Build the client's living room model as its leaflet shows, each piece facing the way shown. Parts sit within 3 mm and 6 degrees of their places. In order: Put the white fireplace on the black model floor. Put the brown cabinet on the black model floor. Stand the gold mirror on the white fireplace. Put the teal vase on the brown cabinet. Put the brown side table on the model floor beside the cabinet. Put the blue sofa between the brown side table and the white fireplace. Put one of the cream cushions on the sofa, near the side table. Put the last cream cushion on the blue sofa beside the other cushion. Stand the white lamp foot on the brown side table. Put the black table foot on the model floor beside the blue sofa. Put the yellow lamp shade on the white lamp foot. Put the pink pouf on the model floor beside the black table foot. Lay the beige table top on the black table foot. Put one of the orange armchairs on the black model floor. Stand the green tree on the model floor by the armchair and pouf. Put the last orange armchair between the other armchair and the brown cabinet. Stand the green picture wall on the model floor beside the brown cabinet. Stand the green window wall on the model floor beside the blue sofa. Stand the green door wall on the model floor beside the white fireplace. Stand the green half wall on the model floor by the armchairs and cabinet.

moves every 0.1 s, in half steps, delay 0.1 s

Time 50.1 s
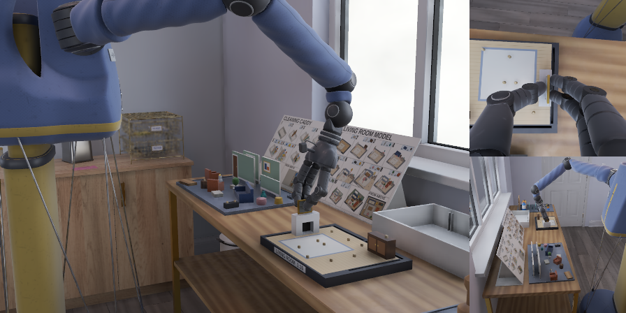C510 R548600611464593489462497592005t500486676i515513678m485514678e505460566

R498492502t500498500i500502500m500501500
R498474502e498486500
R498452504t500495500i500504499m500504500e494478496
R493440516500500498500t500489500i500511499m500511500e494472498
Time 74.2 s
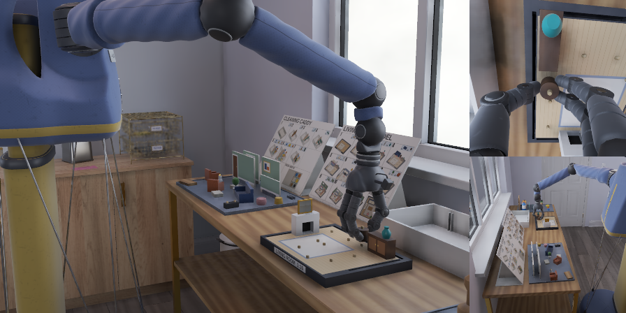C510 R582612583496600499409496459021t500478676i515522678m485521678e494474549

hold
hold
R498506502500500498500
R496514502500500496500
R496514500
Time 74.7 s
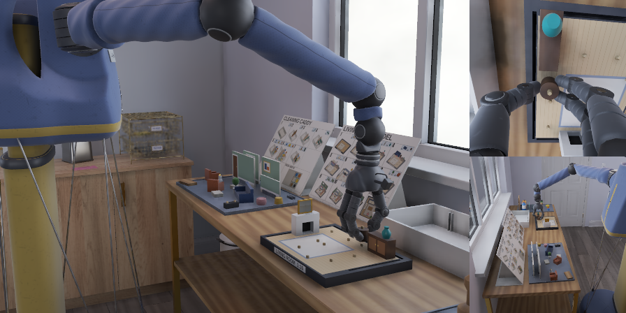C510 R582613583497600499409497459021t500478676i515522678m485521678e494475549

R496510500
R498508502
R498506504
R498502504
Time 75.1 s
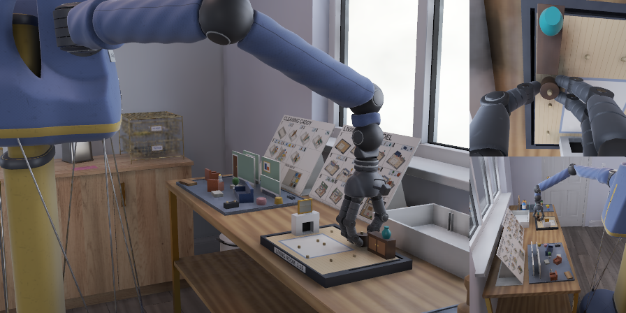C510 R582616582498600499409498459021t500478676i515522678m485521678e494476549

hold
Rm500495499
Rt500508497i500492498
Rt500507498i500493498m500496499
Rt500502499i500498499m500499499
Rt500499500i500501500m500501500
Rt500497500i500502500m500502500
Rt500496500i500503500m500503500
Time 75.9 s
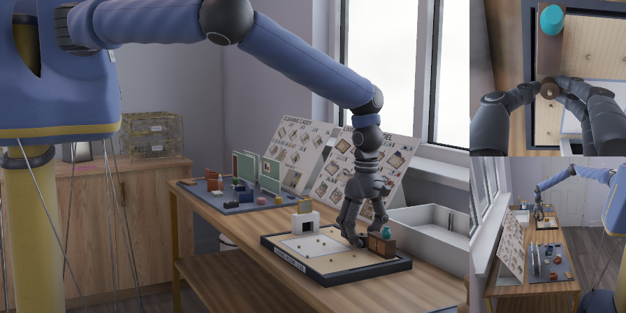C510 R582617583498600499409498459023t500477676i515523678m485522677e494477549

Rt500495500i500504500m500505500
Rt500494500i500506500m500506500
Ri500506500
Ri500505500
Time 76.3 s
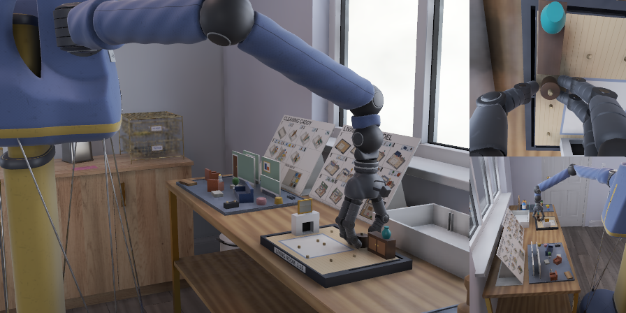C510 R582617583498600499409498459032t500472676i515527678m485527678e494477549

Rt500497500i500501500
R498492502t500497501i500499500
R498472502t500497501
R498448500t500493501i500504500m500505501
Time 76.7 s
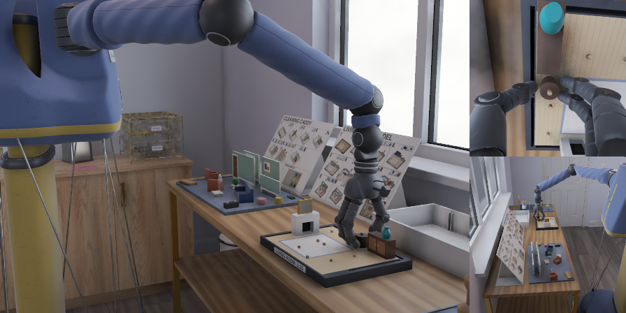C510 R581617583498600500409498459037t500470676i515531678m485529678e494477549

R498428500t500488500i500511500m500512500
R496418504i500511500
R487406523m500508500e494460496
R474404547498502502500
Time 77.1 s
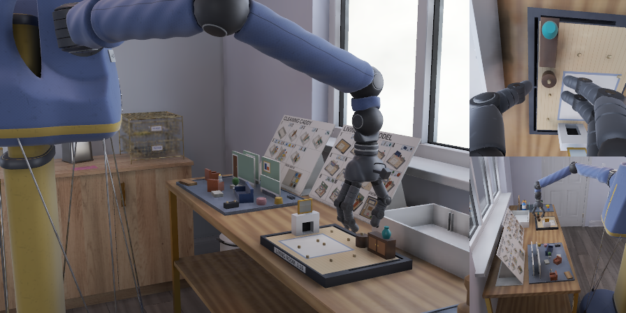C510 R581603583498600500409498459056t500459677i515538678m485538678e491471546

R457432578498504502500
R441468604500506502500
R433492617500508502500e515502517
R431498619500508502500e519500521
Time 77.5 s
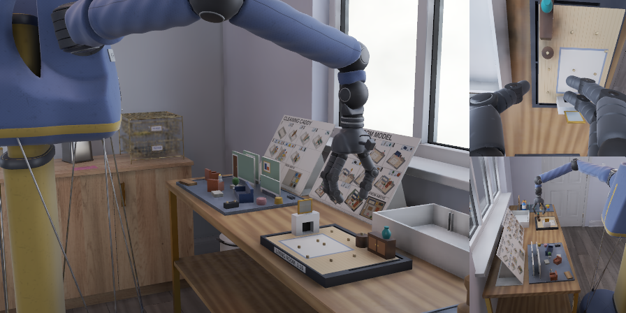C510 R573589598499600499408498462062t500457677i515541678m485541678e489465544

R431498621500506502500e525506527
R431498619500506502500e527508529
R433498619502506500500e530504537
R433498619502506500500e534504544
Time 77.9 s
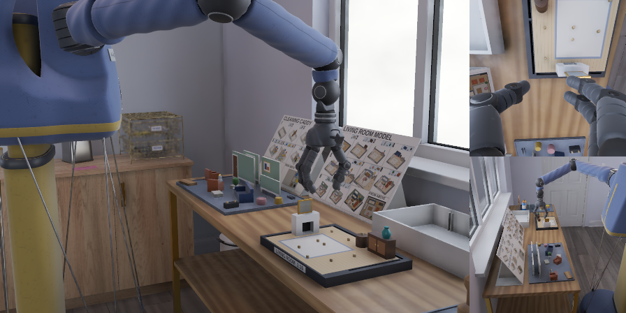C510 R560589623498600498406498467062t500457677i515541678m485541678e493464549

R433498619502506502500e538504550
R433498619502506502500
R433498619502506502500
R433498619500506502500
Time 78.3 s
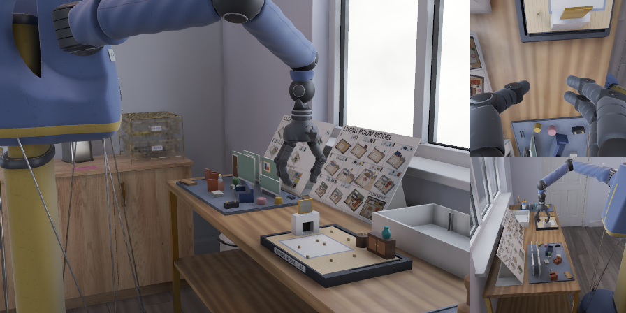C510 R546589648499600499404498471062t500457677i515541678m485541678e501464560

R433498619500506500500e547506578
R433498617502506500500e543504580
R433496617502506500500e541510582
R433498617502506502500e540506592
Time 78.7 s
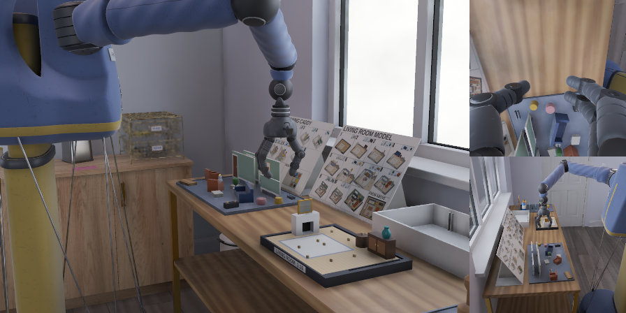C510 R532589673499600499403499476062t500457677i515541678m485541678e511465577

R435496617500506502500e541476608
R435496615500506500500e537476614
R437496609500506500500e532494603
R442500596502506500500e522510589
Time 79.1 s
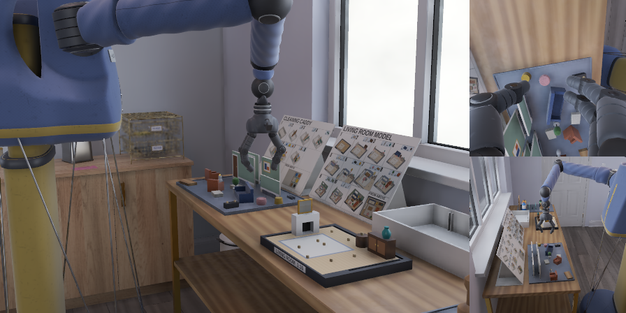C510 R519589698498600499402498480062t500457677i515541678m485541678e521462601

R455498578502504500500
R463504560502504500500
R472506553
R472518547500502500500
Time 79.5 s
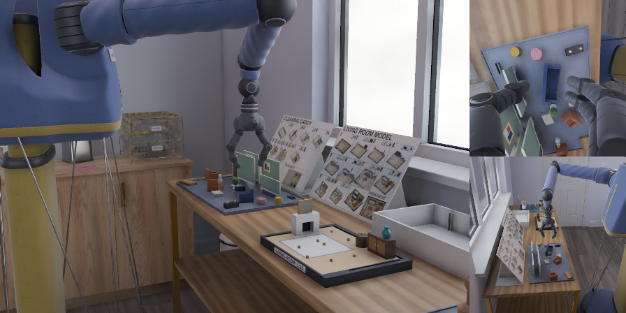C510 R509590716499600500401498484062t500457677i515541678m485541678e525464618

R478532535
R485546523
R493550512
R496546502e502534500
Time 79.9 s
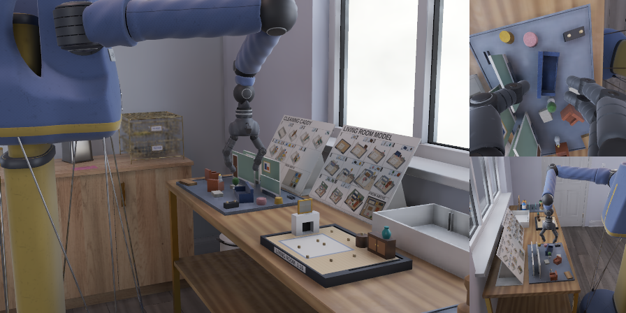C510 R505597723498600499401498485062t500457677i515541678m485541678e526470627

R498526500e502516496
hold
hold
hold
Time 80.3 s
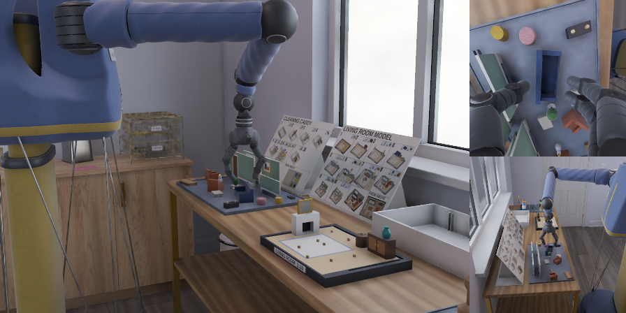C510 R505603724498600500401498485062t500457677i515541678m485541678e526474628

R498518502
R498536502500502500500
R496546502
R498546502
